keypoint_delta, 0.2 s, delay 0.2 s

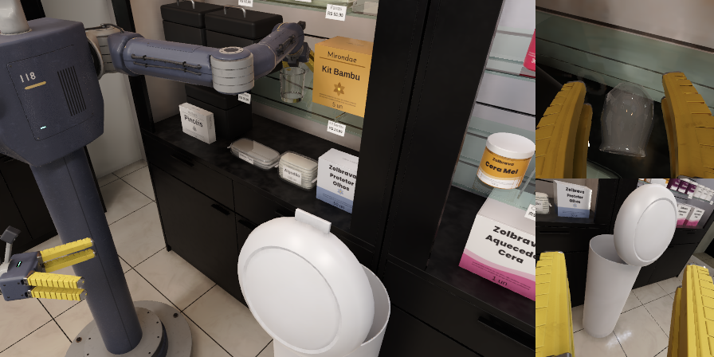R -384 600 581, 97 7 25, 26 -15 -95, 110. L 119 457 1443, 26 61 74, 95 -3 -31, 78. Camera 1586, -1 55 83, 100 2 0

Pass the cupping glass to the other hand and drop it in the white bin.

R500500500 L500504500494501502506501498
